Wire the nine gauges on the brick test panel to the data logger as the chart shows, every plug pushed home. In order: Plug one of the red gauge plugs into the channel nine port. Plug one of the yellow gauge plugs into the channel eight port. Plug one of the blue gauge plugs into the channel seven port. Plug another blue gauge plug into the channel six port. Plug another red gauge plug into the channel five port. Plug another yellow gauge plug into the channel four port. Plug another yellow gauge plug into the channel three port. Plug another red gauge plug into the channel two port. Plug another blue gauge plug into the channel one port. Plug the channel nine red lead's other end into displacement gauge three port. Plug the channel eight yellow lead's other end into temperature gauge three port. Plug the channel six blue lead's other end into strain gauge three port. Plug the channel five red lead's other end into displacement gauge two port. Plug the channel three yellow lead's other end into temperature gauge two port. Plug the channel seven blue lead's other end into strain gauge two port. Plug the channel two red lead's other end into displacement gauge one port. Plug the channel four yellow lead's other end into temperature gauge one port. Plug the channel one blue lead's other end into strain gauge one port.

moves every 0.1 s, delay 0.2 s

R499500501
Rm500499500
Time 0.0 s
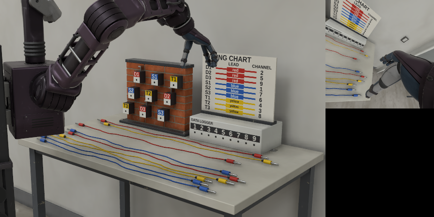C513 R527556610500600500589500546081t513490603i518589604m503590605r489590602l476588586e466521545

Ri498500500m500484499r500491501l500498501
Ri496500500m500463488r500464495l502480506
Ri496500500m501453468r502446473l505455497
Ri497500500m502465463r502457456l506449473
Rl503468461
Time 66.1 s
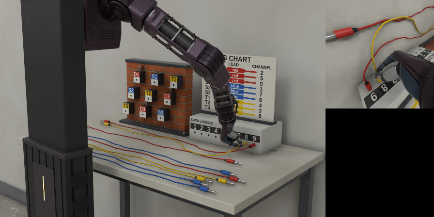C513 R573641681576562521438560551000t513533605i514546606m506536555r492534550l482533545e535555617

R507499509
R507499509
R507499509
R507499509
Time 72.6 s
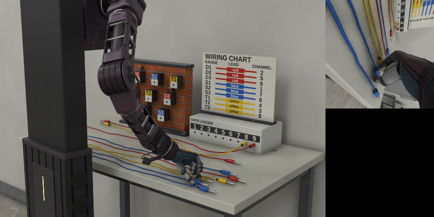C513 R528648603549577459564500577008t513525604i513554605m505536562r492533555l482533550e470560568

R500500501t500504500
Rt500502499
Rt501507497i501493497m500500498r500501499l501500499
Rt501512495i502487495m500500497r500500497l501500498
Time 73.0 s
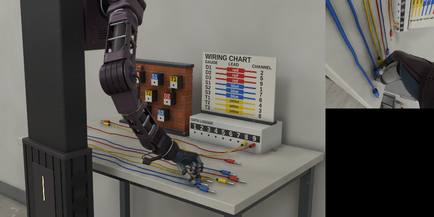C513 R528648603549577459564500577004t513528605i513552606m505536562r492533555l482533550e471560568

hold
Rt501512496m500500497l500500498
Rr500500498l500500498
Rm500500497r500500498
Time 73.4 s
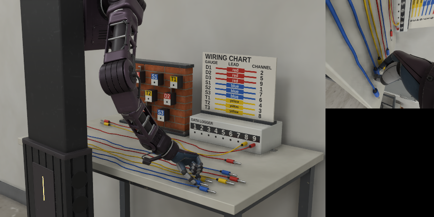C513 R528648603549577459564500577002t513529604i513550605m505537560r492533553l482533548e471560568

Rr500500498l500500498
hold
Rm500500498r500500498l500501498
R500497502
R501491502
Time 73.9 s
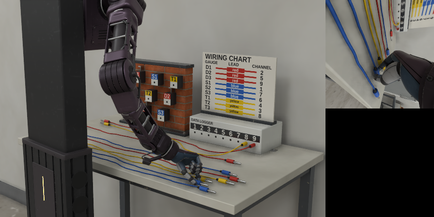C513 R528648603549577459564500577002t513529604i513550605m505537557r492533550l482533545e471560568

R502484507498495500500t502512496i502488496m500500498r500501499l500501499
R504478513494486500500
R508475524491478499500
R514476536489475499500m500501499r500501499l500500499
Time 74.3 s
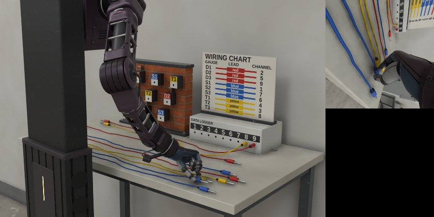C513 R528645604550576459563500578002t513529604i513550605m505537555r492533549l482535544e471558567

R519480548489475499500
R522485558489475500500e554502512
R525491563489474500500e557507520
R527496564489474500500r499501499
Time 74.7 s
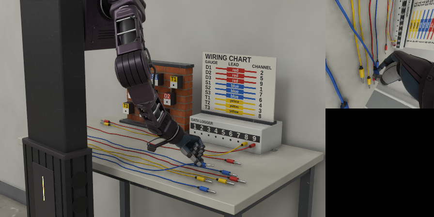C513 R533636617563571467537511592002t513529604i513550605m505538553r492535548l482535543e484554564

R528500563489474500500
R528502564489474500500
R529505564489474500500
R530507563489474500500
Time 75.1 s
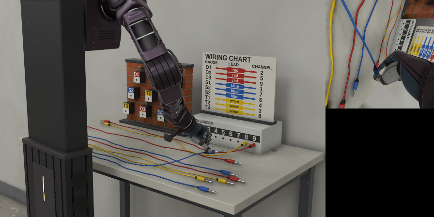C513 R542634641572566479505525597003t513529604i513550605m505538553r491535547l482535542e504558575

R529509558490474500500
R526509552490474500500
R523509544490474501500
R520508535489474501500
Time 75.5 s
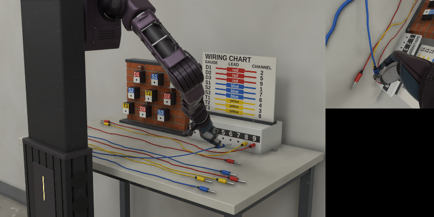C513 R553636665577563496473539588003t513529604i513550605m505538553r491536547l481535542e519562593

R517507525489474500500
R513506517489474500500
R509503510492480500500
R504500504495489500500
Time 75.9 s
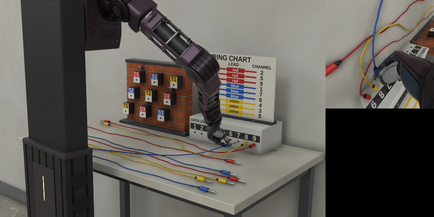C513 R561640680576563513446551567003t514529604i513550605m505538553r491536547l481535542e531558610

R499500501
Rt499508498i501492497r500501500
Rt499504499i501496499
Rm500500501r500500501l501500501
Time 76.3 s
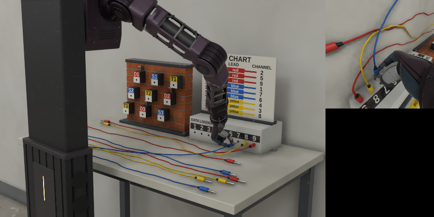C513 R564641683573564522435556552003t514529604i513550605m505538553r491536547l481535542e537553617

Rt500505499
Rm500499502r500499502l501499502
R498499499
hold
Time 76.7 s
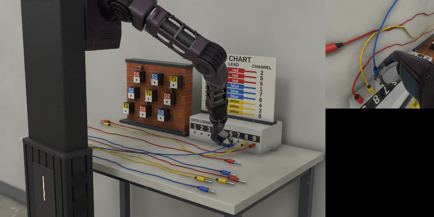C513 R564641683573565522435556552003t513528604i513551605m505538554r491536547l482535543e537553617

hold
hold
R499500501
R500500502501500499500
R501499504
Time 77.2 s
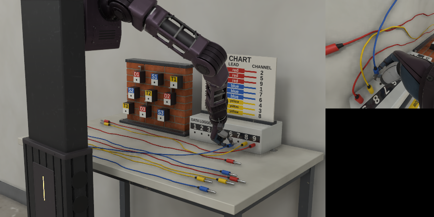C513 R563641683573565522435556552003t513528604i514551605m505537555r491535549l482534544e537553616

R503498505501499499500
R503498506501499499500
R503499505
R503499505
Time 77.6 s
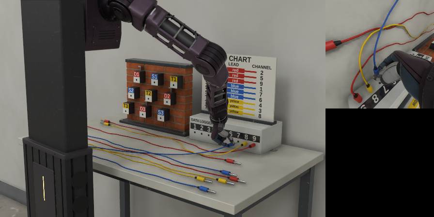C513 R564641684574564523435556552003t513528604i514551605m505537555r491535549l482534544e537553617

R504499505
R504499505
R503499505
hold
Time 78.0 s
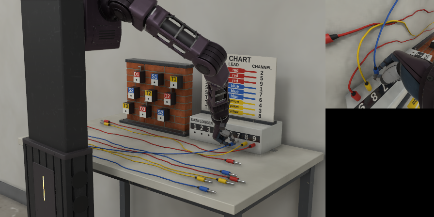C513 R566641686574563524436556553003t513528604i514551605m505537555r491535549l482534544e537553619

R500499502
hold
hold
hold
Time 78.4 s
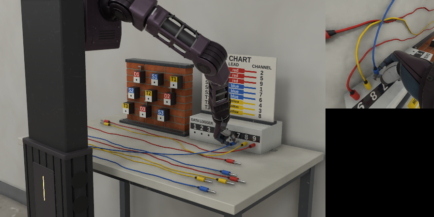C513 R567640687574563524436556553003t513528604i514551605m505537555r491535549l482534544e537552621

R501500502t501509497i501491496
R503500504t501510497i501489496m500501499r500501499l500501499
R504499506t501511496i501488496m500501498
R504499506r500501498
R505499507t500514495i502486495l500500499
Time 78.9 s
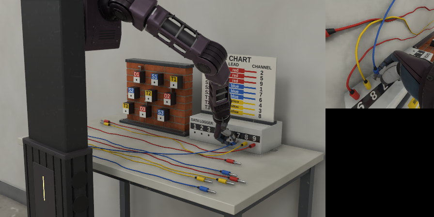C513 R567641688574563524436556552002t513529604i513550605m505537555r491535549l482534544e538552622

R506499507t501516495i503484494
R505499506t500518493i503481492
Rt501521492i504479491
Rt500522490i501476488
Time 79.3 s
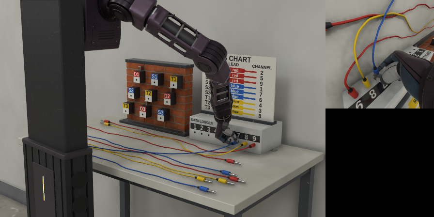C513 R569641689574563524435556552002t514529604i513550605m505538553r491536547l482535543e538552624

Rt501523489i497475487
hold
Rt504523490i504475488
hold
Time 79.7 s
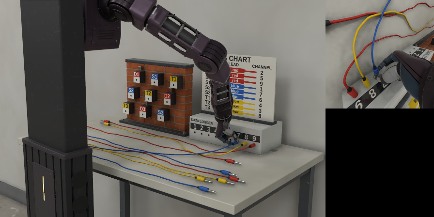C513 R569641690574563524435556552001t512530604i514550605m505538553r492536547l482535543e538552625

hold
R500499501t502512496i502487495
R498499500t500501500i501500500
Rt500498500i500502500
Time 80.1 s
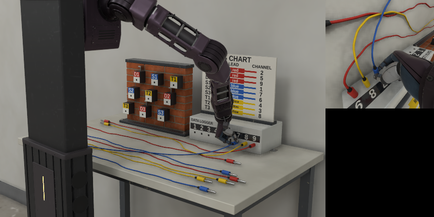C513 R569641690574563524435556552001t512530604i514550605m505538553r492536547l482535543e538552625

Rt500497500i500504500
hold
R497500499
R494500495t500498500i499500500m500499503r500499502l500500501
